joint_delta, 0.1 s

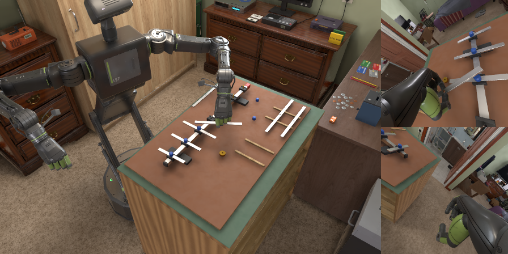R joints 88 107 -85 124 90 -55 3, 351 -419 1013, 0 0 -100, 97 26 0, 15, tips 18 26 107, 17 68 107, 6 43 74, -10 40 66, -21 39 60. L joints 69 60 -68 102 82 -58 -5, 512 235 965, 2 2 -100, -72 69 0, 3, tips 18 -34 106, 18 -57 108, 6 -45 63, -11 -43 56, -22 -42 51. Torso joints 435. Base. Camera 1248 -443 1926, -59 41 -70, 60 80 -3

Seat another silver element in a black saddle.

R500500500500499500500501t500500501i500500500m500500500r500500499l501500500 L474548521514628484304497t500494497i501507496m500500501r500501500l501501501 B500500500
